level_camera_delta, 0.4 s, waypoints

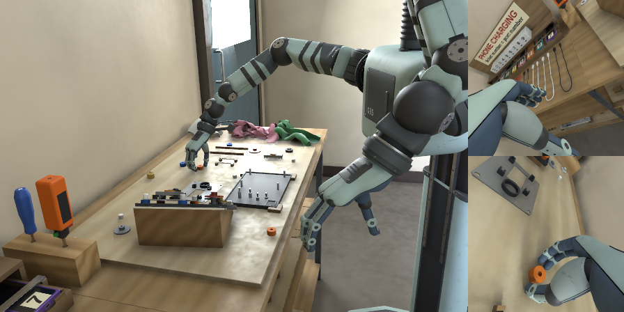R -146 503 1280, 2 100 2, -75 3 -66, 32, tips 13 17 104, 20 61 105, 5 61 105, -8 34 55. L 134 313 505, 1 100 2, 99 -1 12, 81, tips 13 10 103, 18 -89 104, 3 -89 105, -11 -90 102. Base. Camera 527, -2 35 94, 100 6 0

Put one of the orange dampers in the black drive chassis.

R501500501500500499492t500505500i500497501m500496501r500501500 L499500500500500500500 B500500500
